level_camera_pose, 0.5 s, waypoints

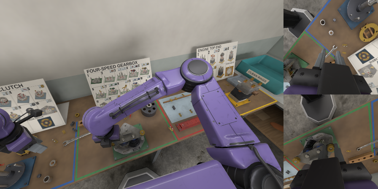R -135 506 153, 0 100 -1, -99 0 -10, 24. L -429 471 126, 0 100 0, -82 0 57, 34. Base. Camera 633, 0 75 66, 100 0 0
R466627288500600499401500490024 L393618282500600500418500557034 B500500500

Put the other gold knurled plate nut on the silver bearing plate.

R466627288500600499454501589000
